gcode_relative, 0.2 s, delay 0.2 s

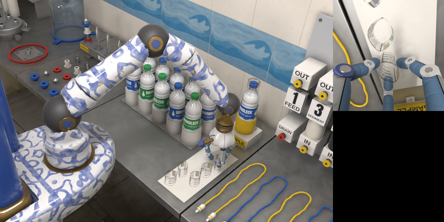R 493 -272 44, -1 1 -100, 67 74 0, 33, tips 0 -25 147, 21 12 148, -22 12 148. Base. Camera -342 -814 1027, 56 55 -62, 72 -69 4

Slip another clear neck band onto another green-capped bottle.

G91 G1 X2.9 Y10.0 Z41.8 A0.0 B0.0 C0.0 S18.6
